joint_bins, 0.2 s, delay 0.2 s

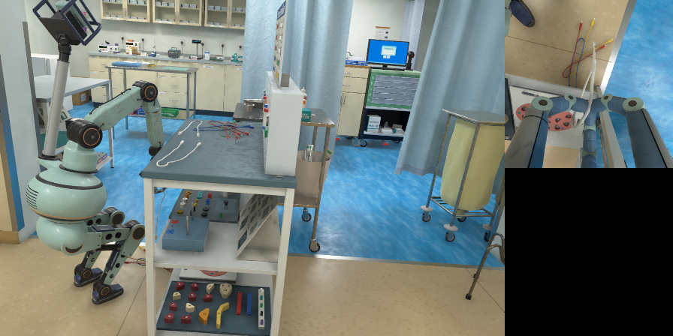R joints -3 43 116 0 7 -21, 402 24 439, 1 1 -100, 91 40 1, 0, tips 0 -9 132, 6 5 133, -4 4 132. Torso joints 11. Base. Camera -811 -1680 1336, 73 60 -33, 66 -75 7

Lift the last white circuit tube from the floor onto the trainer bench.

128 128 128 128 128 128 0 128 128 128 128 128 128 128 128 128 128 128 128 128
